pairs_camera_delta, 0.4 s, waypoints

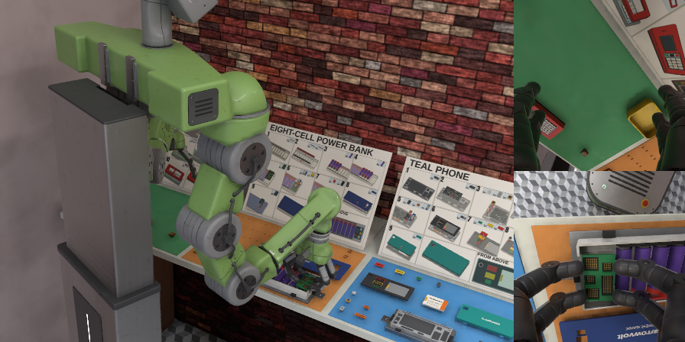R 131 296 1669, -14 86 49, -85 -36 39, 28, tips 18 -22 130, 18 22 130, -18 21 130, -18 -22 131. L -277 6 2026, -4 90 44, 96 -10 27, 126, tips 18 74 147, 18 -74 147, -18 -74 147, -18 74 147. Base. Camera 1029, 4 -89 -45

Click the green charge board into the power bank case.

R: position x=+0 y=+7 z=+3 rotation rx=-0.2 ry=-0.5 rz=+0.1 grip=+2 thumb thumb_x=+0 thumb_y=-1 thumb_z=+0 index index_x=+0 index_y=+1 index_z=+0 middle middle_x=+0 middle_y=+1 middle_z=+0 ring ring_x=+0 ring_y=-1 ring_z=+0 | L: position x=+0 y=+0 z=+0 | base forward=+0 left=+0 turn_left=+0.0
